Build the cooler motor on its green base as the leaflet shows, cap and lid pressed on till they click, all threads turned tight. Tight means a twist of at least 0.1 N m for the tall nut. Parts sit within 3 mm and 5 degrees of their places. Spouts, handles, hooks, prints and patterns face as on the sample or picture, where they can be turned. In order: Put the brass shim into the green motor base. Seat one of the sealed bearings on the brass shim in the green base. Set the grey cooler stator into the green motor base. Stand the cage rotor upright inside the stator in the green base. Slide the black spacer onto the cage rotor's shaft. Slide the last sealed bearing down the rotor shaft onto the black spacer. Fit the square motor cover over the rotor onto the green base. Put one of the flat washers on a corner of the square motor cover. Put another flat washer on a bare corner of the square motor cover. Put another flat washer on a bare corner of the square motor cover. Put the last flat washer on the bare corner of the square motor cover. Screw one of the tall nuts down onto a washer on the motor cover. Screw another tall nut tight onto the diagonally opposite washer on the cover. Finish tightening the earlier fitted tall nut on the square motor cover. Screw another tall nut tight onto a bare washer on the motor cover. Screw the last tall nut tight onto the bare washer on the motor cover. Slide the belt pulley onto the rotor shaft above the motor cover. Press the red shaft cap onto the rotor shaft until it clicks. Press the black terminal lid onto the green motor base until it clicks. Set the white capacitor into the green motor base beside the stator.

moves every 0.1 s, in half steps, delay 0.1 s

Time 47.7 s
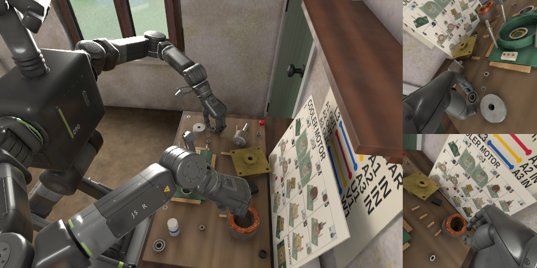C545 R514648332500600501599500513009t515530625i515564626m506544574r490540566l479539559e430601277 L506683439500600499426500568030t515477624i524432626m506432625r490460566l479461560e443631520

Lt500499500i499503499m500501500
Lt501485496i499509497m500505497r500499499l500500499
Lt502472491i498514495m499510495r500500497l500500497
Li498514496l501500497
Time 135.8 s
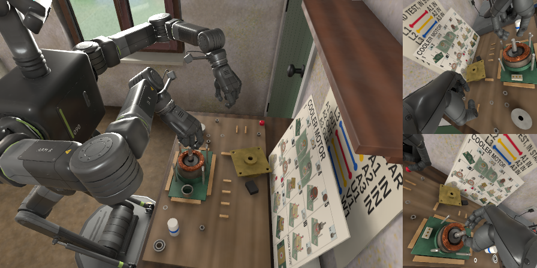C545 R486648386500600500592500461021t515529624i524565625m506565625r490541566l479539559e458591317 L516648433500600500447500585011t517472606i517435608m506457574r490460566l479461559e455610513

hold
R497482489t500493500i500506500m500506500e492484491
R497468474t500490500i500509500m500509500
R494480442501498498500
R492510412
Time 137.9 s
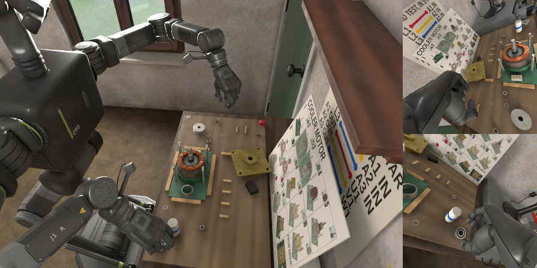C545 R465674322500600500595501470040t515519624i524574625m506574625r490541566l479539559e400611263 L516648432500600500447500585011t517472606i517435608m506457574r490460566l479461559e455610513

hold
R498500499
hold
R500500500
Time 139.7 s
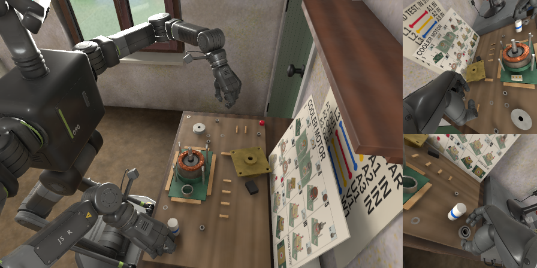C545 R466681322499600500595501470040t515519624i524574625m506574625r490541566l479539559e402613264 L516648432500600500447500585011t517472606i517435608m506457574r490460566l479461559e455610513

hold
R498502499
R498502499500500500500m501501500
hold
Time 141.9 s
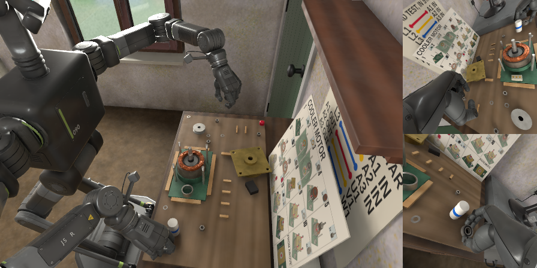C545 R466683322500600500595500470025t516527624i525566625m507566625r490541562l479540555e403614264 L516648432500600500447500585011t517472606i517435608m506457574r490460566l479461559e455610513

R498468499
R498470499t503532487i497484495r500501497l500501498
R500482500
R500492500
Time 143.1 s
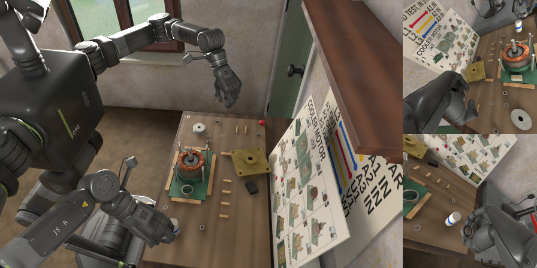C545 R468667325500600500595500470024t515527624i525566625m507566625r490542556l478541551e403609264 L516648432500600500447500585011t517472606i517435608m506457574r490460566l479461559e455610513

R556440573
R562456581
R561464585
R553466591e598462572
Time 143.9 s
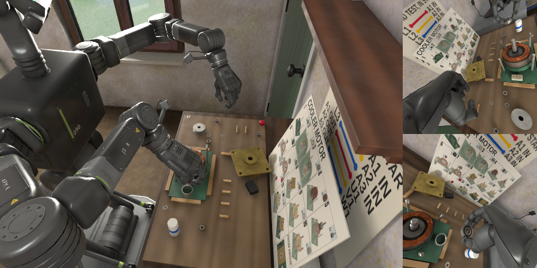C545 R487650359499600500595501470024t515527624i525566625m507566625r490542556l478541551e440594287 L516648432500600500447500585011t517472606i517435608m506457574r490460566l479461559e455610513

R497462603e555468591
R492468600e547470595
R488480590e539478588
R490504564e529498565
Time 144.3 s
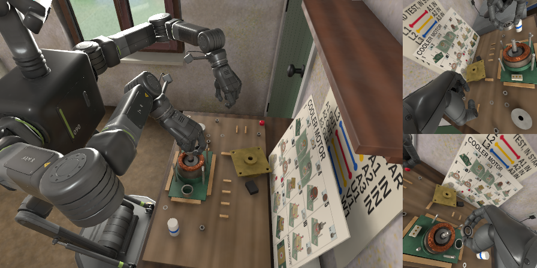C545 R487643379500600500595500470024t515527624i525566625m507566625r490542556l478541551e452588306 L516648433500600500447500585011t517472606i517435608m506457574r490460566l479461559e455610513

R495524532e517508534
R497524510e509510513
R498512499e505510506
R498502499e503504505
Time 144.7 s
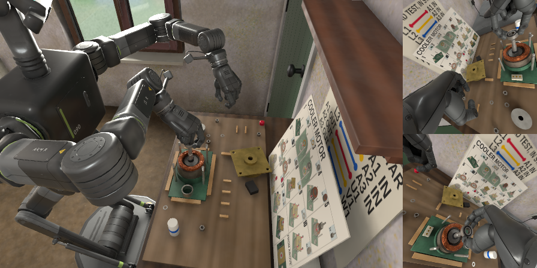C545 R486647386500600500595500470024t515527624i525566625m507566625r490542556l478541551e456589315 L516648433500600500447500585011t517472606i517435608m506457574r490460566l479461559e455610513

hold
R498500499
hold
hold
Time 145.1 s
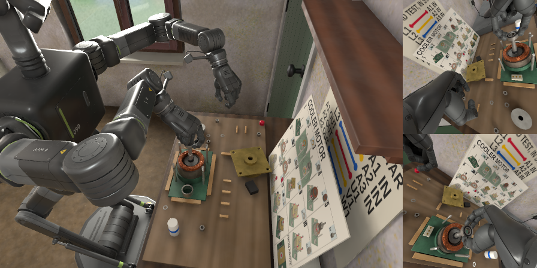C545 R486647386500600500595500470024t515527624i525566625m507566625r490542556l478541551e456589315 L516648433500600500447500585011t517472606i517435608m506457574r490460566l479461559e455610513

hold
hold
hold
R497496497
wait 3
R494508498
R494518498
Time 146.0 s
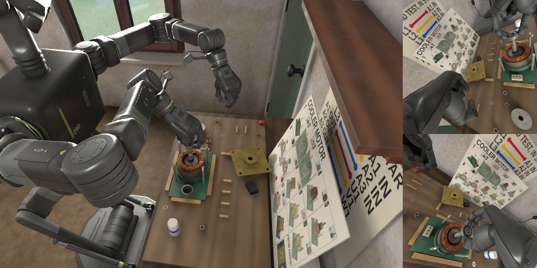C545 R486647386500600500595500470024t515527624i525566625m507566625r490542556l478541551e456589315 L516648433500600500447500585011t517472606i517435608m506457574r490460566l479461559e455610513

R494524498
R497524497
R497530497
R499536498
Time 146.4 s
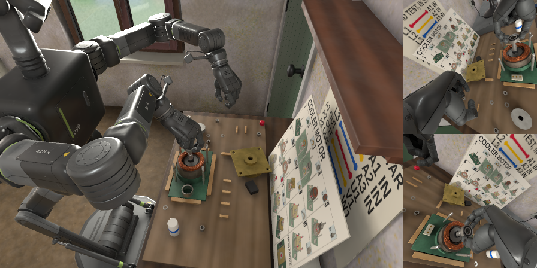C545 R486651386500600500595500470024t515527624i525566625m507566625r490542556l478541551e457592315 L516648433500600500447500585011t517472606i517435608m506457574r490460566l479461559e455610513

R498532499
R498524499
hold
hold
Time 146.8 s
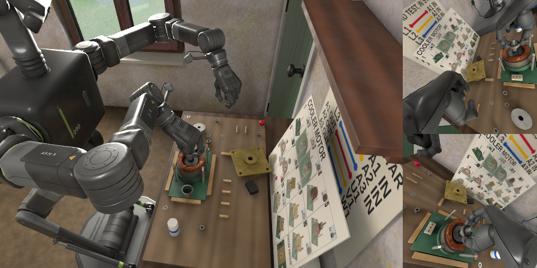C545 R486658386500600500595500470024t515527624i525566625m507566625r490542556l478541551e458595315 L516648433500600500447500585011t517472606i517435608m506457574r490460566l479461559e455610513

hold
Rt502524492i497487496m499486494r500501500
Rt501508498i499496499m500495498
Rt500499500i500501500m500501500r500499500
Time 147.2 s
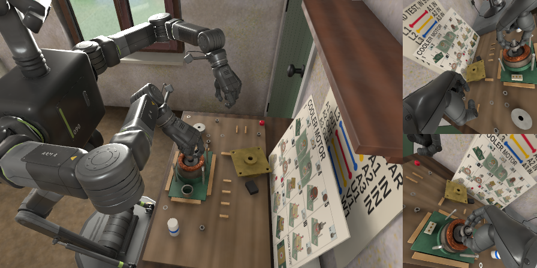C545 R486658386500600500595500470024t516527624i525566625m507566625r490542556l478541551e458596315 L516648433500600500447500585011t517472606i517435608m506457574r490460566l479461559e455610513

Rt500499500r500499500
Rt500499500i500502500m500502500
Rt500498500i500502500m500502500
Rt500495500i500505500m500505500r500500501l500499501
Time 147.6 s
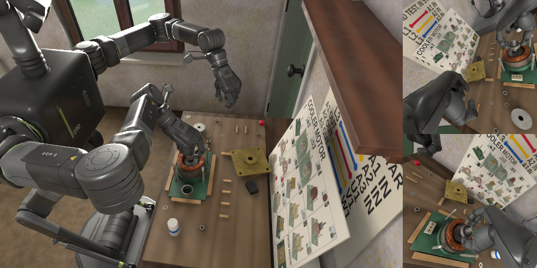C545 R486658386500600500595500470029t516524624i525568625m507568626r490542556l478541551e458596315 L516648433500600500447500585011t517472606i517435608m506457574r490460566l479461559e455610513

Rt500496500i499505500r500498503l501498503
Rt500498500i499503500m500502500r500499506l500499505
Ri499500500r500499504l500499504
R499496498r500500503
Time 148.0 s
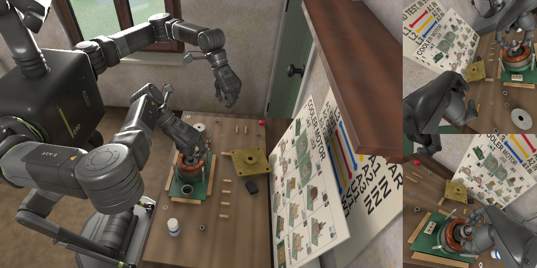C545 R486658386500600500595500470038t516521624i524573625m507573626r491540561l478540555e458596315 L516648433500600500447500585011t517472606i517435608m506457574r490460566l479461559e455610513

R499482498r500500502l500500502
R498468499
R498472499r500500502l501500502
R496486499r500500502
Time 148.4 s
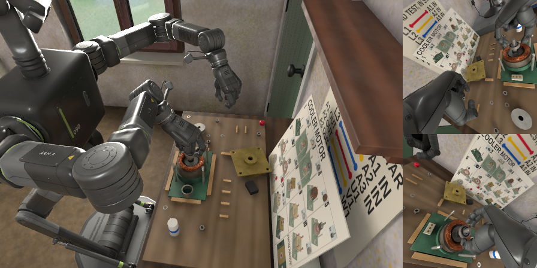C545 R486655386500600500595500470037t516521624i524572625m507572626r491540563l478539557e458594315 L516648433500600500447500585011t517472606i517435608m506457574r490460566l479461559e455610513

R497496497l500500502
Rr499500502l500500501
Rl500500501
Rt499505500i500495500m500494499
R498500499t499510500i500489500m500488499
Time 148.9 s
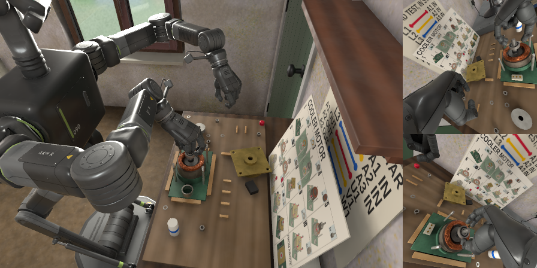C545 R486654386500600500595500470037t516521624i524572625m507572626r490540566l478539559e457594315 L516648433500600500447500585011t517472606i517435608m506457574r490460566l479461559e455610513

Rt500511500i500489500m500489500
R498502499t500508500i500495500m500495500
Rt500503500i500497500m500498500
R499502498t500499500i499500500
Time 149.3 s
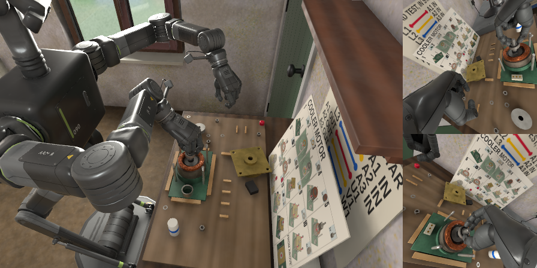C545 R486655386500600500595500470015t515532624i524562625m507561625r490540566l478539560e458594315 L516648433500600500447500585011t517472606i517435608m506457574r490460566l479461559e455610513

R499502498t501505499i499495499m499495499r500500499l500500499
Rt500501500i500499500m500499500r501500500l501500500
R498504499t500506499i500497499m500497499
R498510499t499499501i500502501m500502501r500500501e501500502
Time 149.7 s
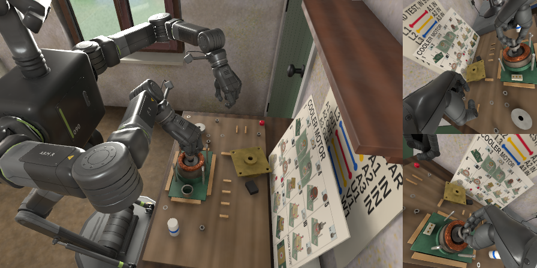C545 R486655386500600500595500470010t515534624i523559625m506559625r490540566l479539559e458594315 L516648433500600500447500585011t517472606i517435608m506457574r490460566l479461559e455610513

R498518499
R499520498
R499522498t500498500
R497530497i501501500
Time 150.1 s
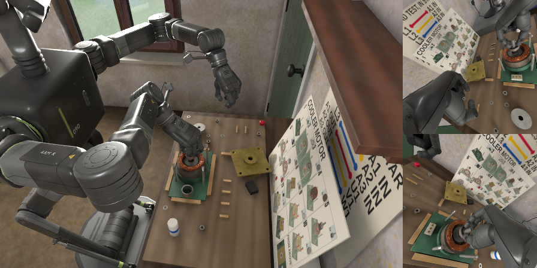C545 R486657386501600500595500470011t514534624i523560625m506559625r490540566l479539560e458595315 L516648433500600500447500585011t517472606i517435608m506457574r490460566l479461559e455610513

R497534495499500504500i501502500m501502500
R499532496502500509500t501499501m501502501
R499528496502500507500
R497528495504500499500m500502501
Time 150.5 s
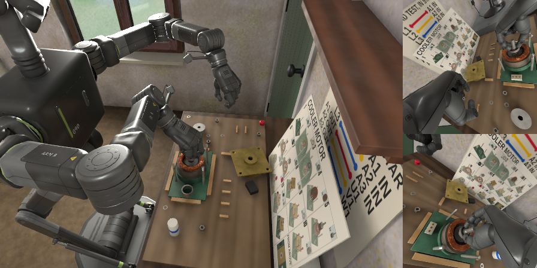C545 R487660386499600501595502470011t514533624i524559625m507559624r490540566l479539560e458597315 L516648433500600500447500585011t517472606i517435608m506457574r490460566l479461559e455610513

R493526496502500492500t502505499i500499500m500499500r500500499l500500499
R492526498496500493500t502510497i499497499m499497499r500500497l500500497
R496528499490500499500t502508498i500498500m500498500
R498530499490500507500t501503499i500500501m500501500r500500497
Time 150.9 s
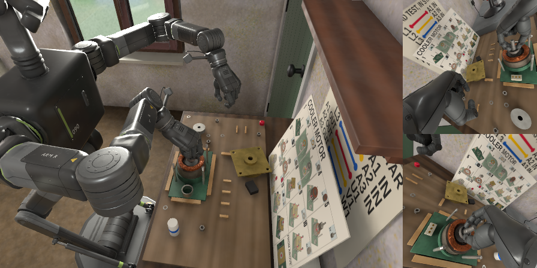C545 R486661386504600501595496470010t514534624i523558624m506558624r490540564l479539558e458598315 L515648433500600500447500585011t517472606i517435608m506457574r490460566l479461559e455610513

R499532496495500511500t502503499r500500497l500500498
R497532495502500509500l500500498
R496532493505500506500t502505499i500501501m500500501r500501498l500501498
R493532494t503510498i500500501m500498500r500501498l501501498
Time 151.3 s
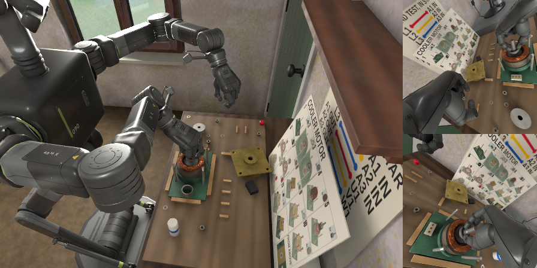C545 R487661386502600500595498469010t513532624i523556624m506559624r490540561l479539555e459597316 L515648433500600500447500585011t517472606i517435608m506457574r490460566l479461559e455610513

Rt503512497i500499500m500497499r500501497l501501498
Rl500501498
Rt503509498i500501500m500499500r500501498l500501498
R495528494t503508498m500500501
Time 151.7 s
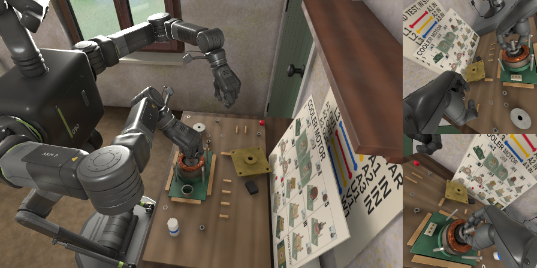C545 R487661386502600501595498469009t513533624i523556624m506557623r490541559l479541553e459598316 L515648433500600500447500585011t517472606i517435608m506457574r490460566l479461559e455610513

R495512494t502505499i500501501m500501501r500500501l501499501e501498504
R495492494t502501500i500503502m500504502l500499502
R497462497t502498501i501505502m500505502r500499506l500499504
R497436497m500504501r500499506
